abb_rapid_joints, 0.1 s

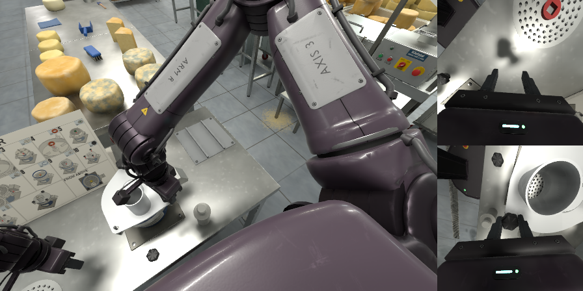R joints 121 9 -131 115 -46 15 -101, 387 -37 182, 0 0 -100, 93 37 0, 33. L joints 87 60 -114 109 -65 -10 93, 406 278 81, 0 0 -100, 69 73 0, 52. Torso joints 785. Base. Camera 119 -39 709, 51 -34 -79, -55 -84 0
T_ROB_R: MoveAbsJ [121.3,9.0,-131.1,114.8,-46.0,14.8,-101.3], vmax, fine, tool0;
T_ROB_R: g_MoveTo 33.5;
T_ROB_L: MoveAbsJ [86.7,59.9,-114.0,108.5,-64.5,-9.9,93.4], vmax, fine, tool0;
T_ROB_L: g_MoveTo 52.1;
Set_torso [785.5];
Set_base [0.0,0.0,0.0];

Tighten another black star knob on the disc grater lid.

T_ROB_R: MoveAbsJ [121.4,9.1,-131.1,114.9,-46.0,14.6,-101.3], vmax, fine, tool0;
T_ROB_R: g_MoveTo 0.1;
Set_base [0.2,0.0,0.0];
